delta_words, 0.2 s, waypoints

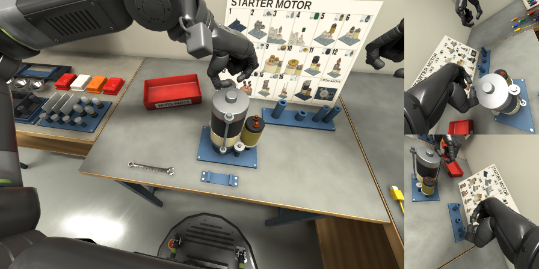R 345 204 265, 0 100 0, -63 0 78, 8, tips 17 30 106, 18 64 108, 6 43 74, -10 41 66, -21 39 60. L 64 247 295, 12 99 5, -93 13 -35, 7, tips 18 -31 106, 18 -63 108, 7 -44 74, -10 -41 66, -22 -39 59. Base. Camera 1266, -2 84 54, 100 3 0

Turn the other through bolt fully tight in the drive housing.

R right 0 open 1t500500500i500500500m500500500r500500500l500500499 L left 1 down 3 ccw 5 close 7t499495500i500505500m500500501r500500500l500500500
